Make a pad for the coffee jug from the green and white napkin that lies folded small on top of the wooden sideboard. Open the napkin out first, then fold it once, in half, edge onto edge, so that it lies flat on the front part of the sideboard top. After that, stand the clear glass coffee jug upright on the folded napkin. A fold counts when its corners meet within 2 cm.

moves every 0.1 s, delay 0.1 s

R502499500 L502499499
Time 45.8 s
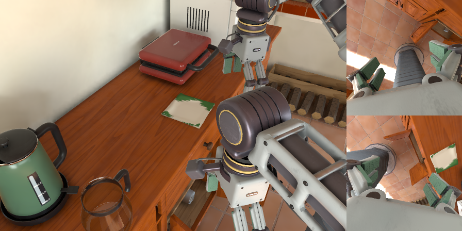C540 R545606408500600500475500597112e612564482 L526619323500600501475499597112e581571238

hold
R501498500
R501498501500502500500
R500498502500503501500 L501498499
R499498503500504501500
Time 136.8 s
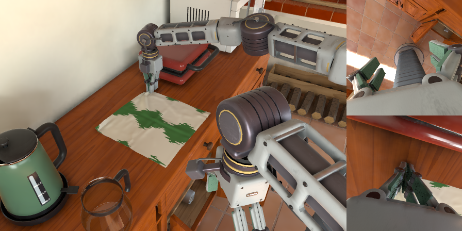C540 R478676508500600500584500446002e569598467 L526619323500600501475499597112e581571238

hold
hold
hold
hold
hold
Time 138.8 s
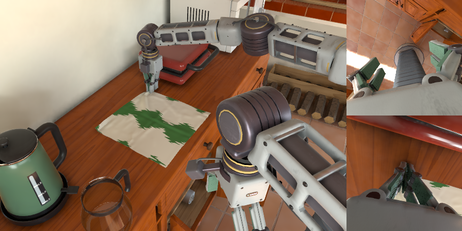C540 R478676508500600500584500446002e569598467 L526619323500600501475499597112e581571238

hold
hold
R504493498
R505486497
R506479497
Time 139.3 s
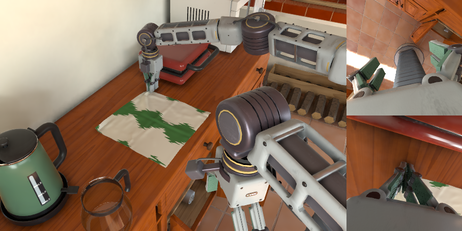C540 R479674508500600500584500446002e571597468 L526619323500600501475499597112e581571238

R506477497
R505483497
hold
hold
hold
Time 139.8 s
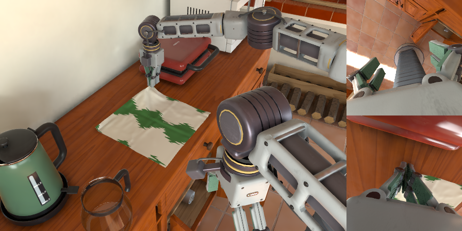C540 R480668507500600500584500446002e574595471 L526619323500600501475499597112e581571238

hold
hold
R503497499
R503497500
hold
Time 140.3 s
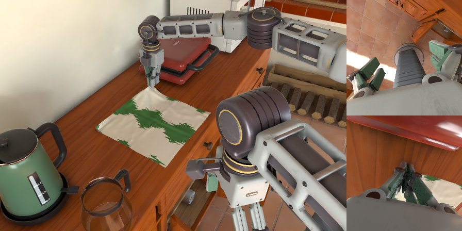C540 R480668507500600500584500446002e574595471 L526619323500600501475499597112e581571238

hold
hold
hold
R504480491
R508463483
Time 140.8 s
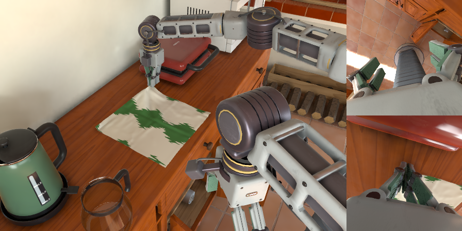C540 R480666506500600500584500446002e576594472 L526619323500600501475499597112e581571238

R515457480
R522462479
R527467478
R532472476
R536478475499500499500
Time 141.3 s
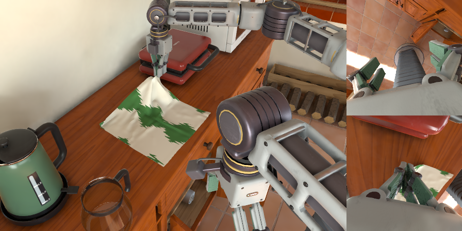C540 R492647495499600501584501446002e593592481 L526619323500600501475499597112e581571238

R539484475
R541492475
R542499475
R542508477e534510507
R541516479e532513505
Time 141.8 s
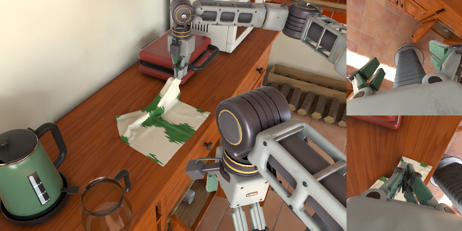C540 R512645482499600501584501446002e614597487 L526619323500600501475499597112e581572238

R538523482
R535529485
R530535490499499499500
R524537494
R517534497
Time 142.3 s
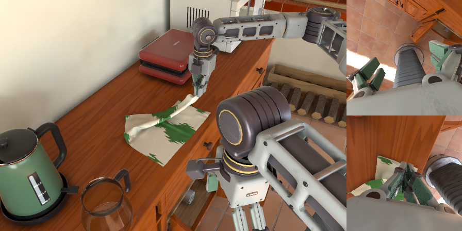C540 R528662475500600500584500446002e629600488 L526619323500600501475499597112e581572238

R512529499e506502500
R507521501e502503500
R504513501e500501500
R502505500e498500500
R502501500
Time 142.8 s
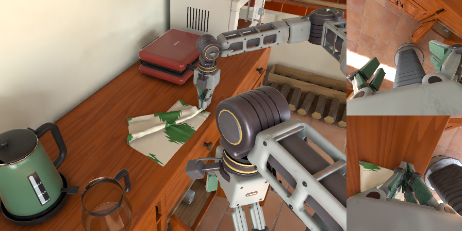C540 R531672475500600500584500446002e631601488 L526619323500600501475499597112e581571238

hold
hold
hold
hold
R500498499
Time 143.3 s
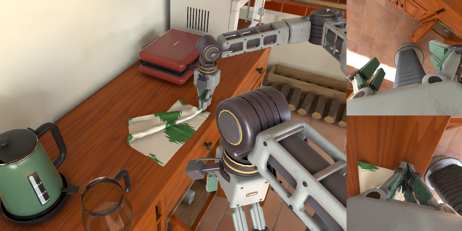C540 R532673475500600500584500446002e631601488 L526619323500600501475499597112e581572238

hold
R500498499
hold
hold
R504501496
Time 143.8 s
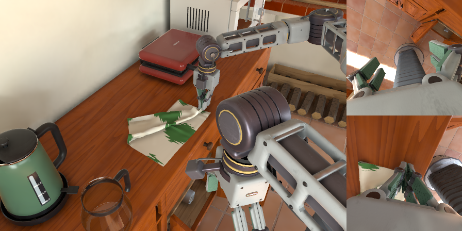C540 R531673475500600500584500446002e631601488 L526619323500600501475499597112e581572238

R506503494
R505503495
R503501498500500500527
R501498499
R501496500500500500525
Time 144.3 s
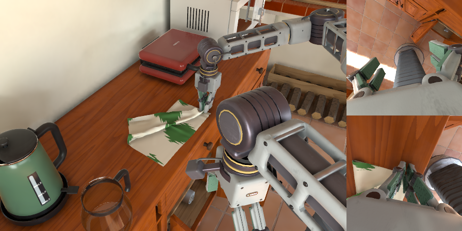C540 R532674474500600500584500446022e632601488 L526619323500600501475499597112e581572238

R501496499
R501495499
R501485499
R500474499
R494471497
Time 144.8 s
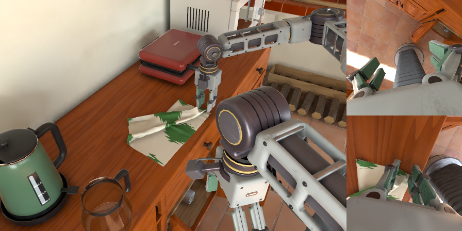C540 R532669474500600500584500446032e632601488 L526619323500600501475499597112e581572238

R486475494500502500497e482501500
R474480491500509500500
R464484488501516500500
R454490484501520500500
R447494482500522501497
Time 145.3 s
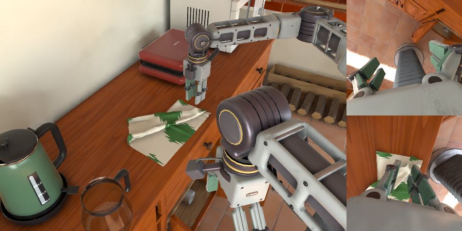C540 R516659469501600500572500430029e615598487 L526619323500600501475499597112e581572238

R444496481500523501500
R445497481501523501500
R446500481501523501500
R448503483501522501500
R455507485501519501500e453493472
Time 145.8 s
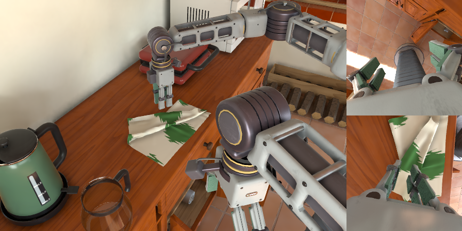C540 R486660460501600500537500407026e585592478 L526619323500600501475499597112e581571238

R463511487500516502497e461493473
R473510491500513502500e470496478
R481507495501510501500e478502482
R491503497
R498500499
